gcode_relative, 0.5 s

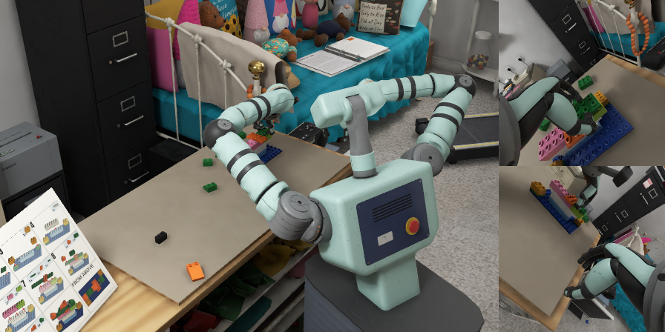R 463 -181 95, 0 0 -100, 93 37 0, 50, tips 13 8 104, 20 71 106, 5 70 105. L 624 -5 88, 5 -17 -98, -95 -31 0, 17, tips 16 -19 91, 14 -58 92, 5 -38 52. Base. Camera -897 1015 1092, 72 -46 -53, -54 -84 -1

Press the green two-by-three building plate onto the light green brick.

T1 G91 G1 X0.0 Y0.0 Z0.0 A0.0 B0.0 C0.0 S49.9
T2 G91 G1 X0.1 Y0.7 Z5.9 A0.0 B0.0 C0.0 S19.9
T2 M100 (thumb) -1.6 18.1 6.1
T2 M100 (index) -2.8 -17.9 7.4
